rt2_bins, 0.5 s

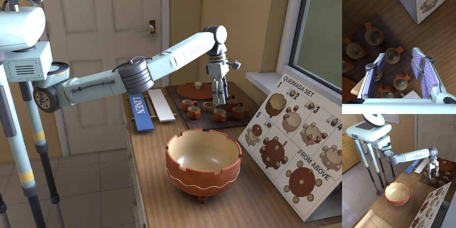R 866 -67 136, 16 -15 -98, -65 -76 1, 59. Base. Camera 420 -1077 629, 20 86 -47, 97 -22 1

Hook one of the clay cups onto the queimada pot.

0 183 144 108 121 120 172 130 128 128 128
